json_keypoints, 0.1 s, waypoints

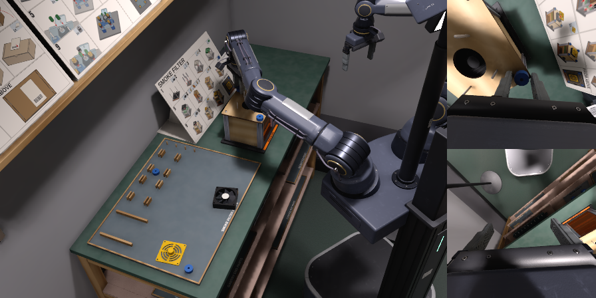R 362 -105 328, 0 0 -100, 0 100 0, 110. L 659 228 173, 0 0 -100, 100 -2 0, 36. Base. Camera -674 1019 1345, 64 -33 -70, -52 -85 -7
{"right": {"points": [362.1, -105.3, 447.6, 361.9, -170.4, 327.6, 361.9, -40.4, 327.6]}, "left": {"points": [659.1, 228.0, 293.4, 687.2, 227.6, 173.5, 631.7, 228.9, 173.3]}, "base": [0.0, 0.0, 0.000]}

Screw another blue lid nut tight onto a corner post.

{"right": {"points": [362.2, -106.2, 447.5, 362.1, -171.2, 327.5, 362.1, -41.2, 327.4]}, "left": {"points": [659.4, 227.5, 293.8, 680.8, 245.3, 173.8, 637.8, 210.2, 173.7]}, "base": [0.2, -0.4, 0.001]}
